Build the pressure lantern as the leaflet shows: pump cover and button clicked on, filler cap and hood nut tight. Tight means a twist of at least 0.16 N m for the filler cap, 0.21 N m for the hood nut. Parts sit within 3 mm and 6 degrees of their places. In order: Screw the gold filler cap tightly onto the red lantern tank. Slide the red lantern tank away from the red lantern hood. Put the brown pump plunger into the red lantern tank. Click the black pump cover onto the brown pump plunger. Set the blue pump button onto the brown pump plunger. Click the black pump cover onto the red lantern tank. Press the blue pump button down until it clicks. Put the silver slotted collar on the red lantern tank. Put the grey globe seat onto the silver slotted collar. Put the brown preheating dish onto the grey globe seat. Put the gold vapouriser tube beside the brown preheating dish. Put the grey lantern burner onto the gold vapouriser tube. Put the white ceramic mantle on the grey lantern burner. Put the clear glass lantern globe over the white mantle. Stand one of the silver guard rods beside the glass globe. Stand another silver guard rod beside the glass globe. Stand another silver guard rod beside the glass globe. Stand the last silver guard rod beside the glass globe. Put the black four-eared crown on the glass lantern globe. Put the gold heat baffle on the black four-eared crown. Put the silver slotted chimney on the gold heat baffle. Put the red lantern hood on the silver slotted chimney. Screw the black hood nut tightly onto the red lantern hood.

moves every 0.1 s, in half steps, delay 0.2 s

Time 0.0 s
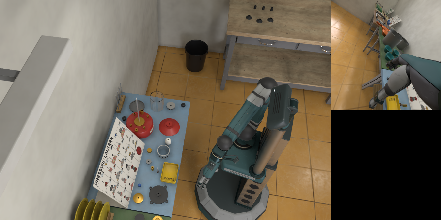C555 R552886412501600499433500425096t515488623i521606624m504606625e624806500

hold
R500498500
R500490500e500490500
R500480500e500480500
R500470500e500470500
R500464500e500464500
R500454500e501458502
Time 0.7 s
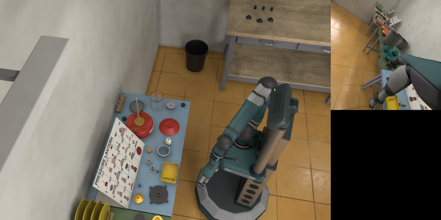C555 R552884412501600499433500425096t515488623i521606624m504606625e624804500

R500446500e502456504
R500448500e502456504
R500454500e501456502
R500458500e500456500
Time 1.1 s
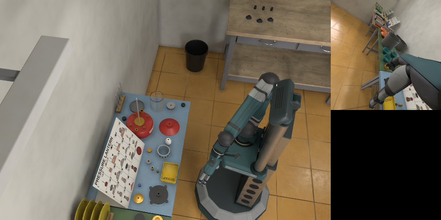C555 R552875412501600499433500425096t515488623i521606624m504606625e624797500

R500458500e500456500
R501456502e500458500
R500456500e500456500
R500456500e500456500
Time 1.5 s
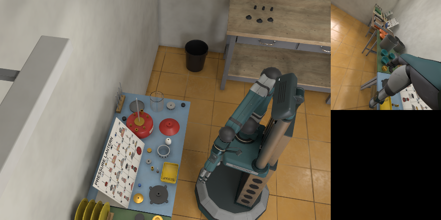C555 R552865412501600499433500425096t515488623i521606624m504606625e624788500

R500458500e500456500
R500456500e500456500
R500456500e500456500
R500454500e500456500
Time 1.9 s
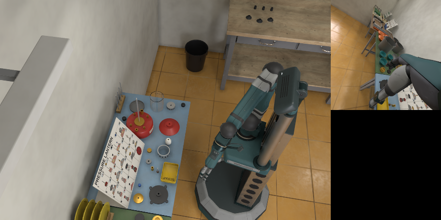C555 R552856412501600500433500425096t515488623i521606624m504606625e624779500

R500458500e500456500
R501456502e500456500
R501456502e500456500
R500456500e500456500
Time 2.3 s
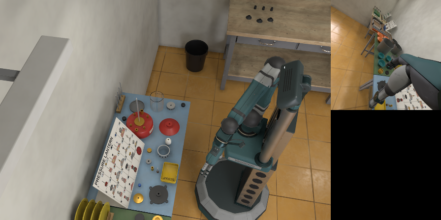C555 R552847412501600499433500425096t515488623i521606624m504606625e624770500

R500458500e499456498
R500456500e500456500
R500456500e500456500
R500456500e500456500
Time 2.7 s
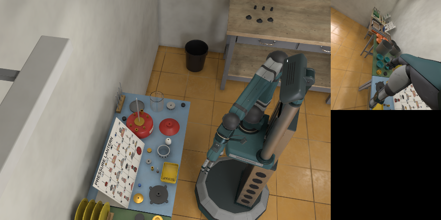C555 R553838412501600500433500425096t515488623i521606624m504606625e624761500

R500456500e500456500
R500456500e500456500
R500458500e500456500
R500462500e499456498
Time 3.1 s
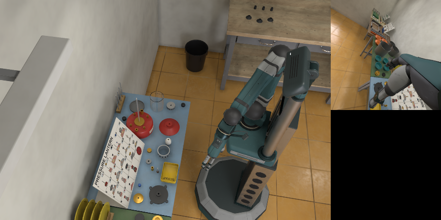C555 R553829412501600500433500425096t515488623i521606624m504606625e624752500

R500470500e496456497
R500480500e498468496
R500490500e500484500
hold
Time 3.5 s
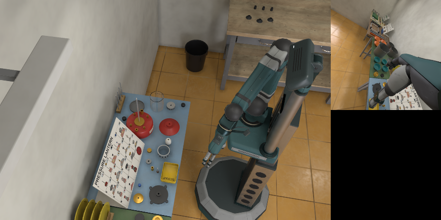C555 R552822412501600500433500425096t515488623i521606624m504606625e624743500

hold
hold
Ri499500500m500490500
Ri497500500m500466493
Ri495500500m501445471
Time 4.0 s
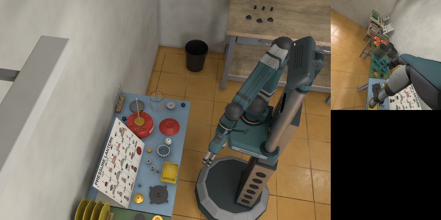C555 R552820412501600499433500425096t515488623i521606624m504606625e624741500

Ri495500500m502450457
Rm502472461
hold
Rm501497491
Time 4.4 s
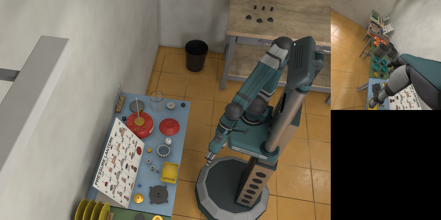C555 R552820412501600499433500425073t515488623i516605624m505547591e624741500

Rm500500494
hold
hold
hold
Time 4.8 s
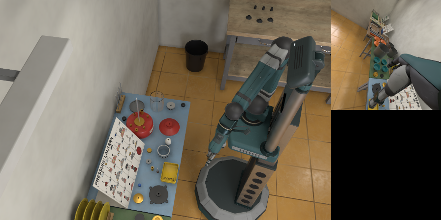C555 R552820412501600499433500425072t515488623i515605624m506543575e624741500

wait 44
R494502496499502498500
R487506491498506496500
R476512483496512493500
R467518478496518491500
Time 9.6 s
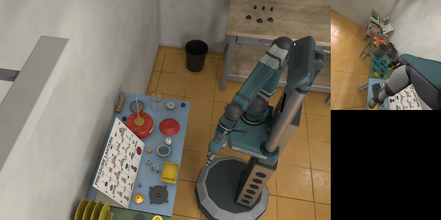C555 R552821412501600499433500426072t515488623i515605624m506544574e624741499

R463526485492524488500
R467534496488528490500
R470536503488526493500
R474534506487522497500
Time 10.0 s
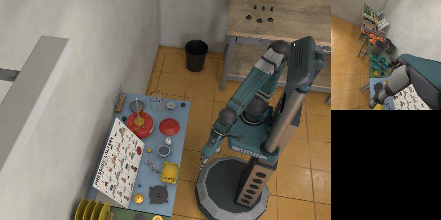C555 R546825408508600495423503436072t515488623i515605624m506544574e618739493

R478528504490514498500
R483518502496510500500
R492508502497504499500
R496502502
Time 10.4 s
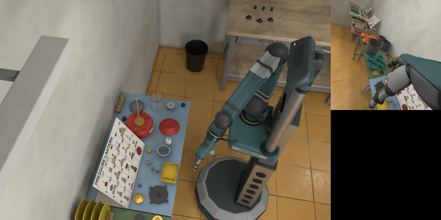C555 R541831408509599486415500447072t515488623i515605624m506544574e615739489

hold
hold
R500500500500500500500
hold
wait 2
